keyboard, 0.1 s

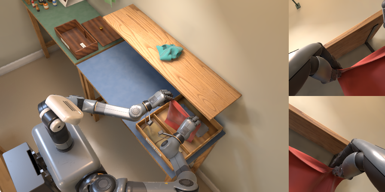R 321 1152 655, 60 47 65, 38 -88 29, 0, tips 13 38 124, 24 47 124, 6 52 125, -13 47 121. L 209 1156 787, 78 48 41, -38 88 -30, 0, tips 14 -41 123, 24 -49 125, 6 -50 126, -13 -48 121. Base. Camera 2259, 4 82 57, 100 -5 0

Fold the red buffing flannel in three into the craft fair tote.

R> d5 f6 w4 L> d6 f6 w4 j1
